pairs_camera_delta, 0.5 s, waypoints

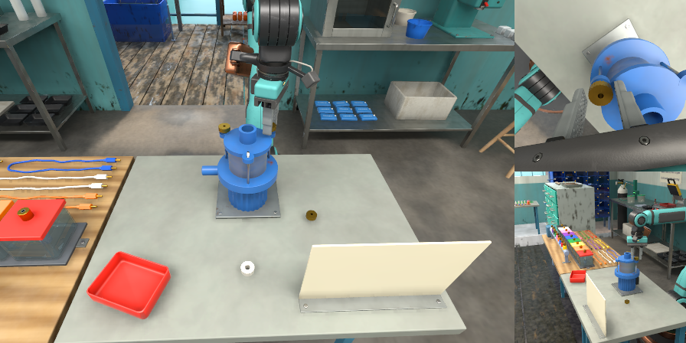R 31 -111 668, -2 75 66, -32 62 -71, 35. Camera 582, 2 -75 -66

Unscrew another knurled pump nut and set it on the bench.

position x=+0 y=+0 z=+0 rotation rx=+1.2 ry=-41.4 rz=-36.9 grip=-20
